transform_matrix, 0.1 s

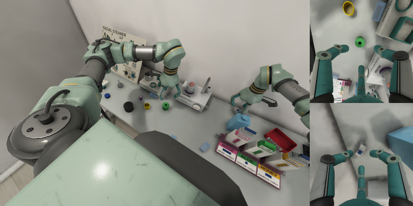R 659 -144 66, 8 -7 -99, -73 67 -10, 47, tips 0 -31 147, 27 16 147, -28 16 147. L 453 219 133, 0 -1 -100, 68 73 -1, 70, tips 0 43 147, 37 -21 147, -37 -22 147. Base. Camera 87 44 600, 48 34 -81, 58 -82 0
right matrix: -0.678 -0.731 0.077 0.659 -0.735 0.675 -0.068 -0.144 -0.002 -0.103 -0.995 0.066; gripper: 0.047; thumb: 0.000 -0.031 0.147; index: 0.027 0.016 0.147; middle: -0.028 0.016 0.147
left matrix: -0.732 0.681 -0.001 0.453 0.681 0.732 -0.006 0.219 -0.004 -0.005 -1.000 0.133; gripper: 0.070; thumb: 0.000 0.043 0.147; index: 0.037 -0.021 0.147; middle: -0.037 -0.022 0.147
base: 0.000 0.000 0.000

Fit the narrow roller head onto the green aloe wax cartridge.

right matrix: -0.678 -0.731 0.077 0.658 -0.735 0.675 -0.068 -0.144 -0.002 -0.102 -0.995 0.066; thumb: 0.000 -0.032 0.147
left matrix: -0.815 0.580 0.006 0.454 0.580 0.815 -0.002 0.278 -0.006 0.002 -1.000 0.096; index: 0.037 -0.022 0.147
